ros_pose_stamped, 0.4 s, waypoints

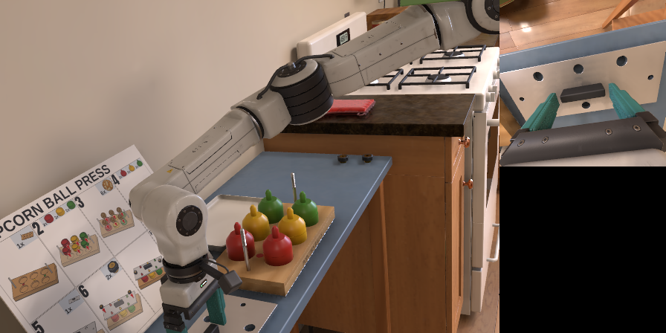R 770 464 42, 0 0 -100, 13 99 0, 94. Base. Camera 388 1077 598, 36 -86 -36, -93 -33 -14
pose: {position: {x: 0.7696, y: 0.4643, z: 0.0420}, orientation: {x: 0.066, y: 0.998, z: -0.001, w: 0.002}}
gripper: {position: 0.0936}
base: {forward: 0.0000, left: 0.0000, turn_left: 0.000}

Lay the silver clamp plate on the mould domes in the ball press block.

pose: {position: {x: 0.7700, y: 0.4643, z: 0.0248}, orientation: {x: 0.066, y: 0.998, z: 0.001, w: 0.001}}
gripper: {position: 0.0536}
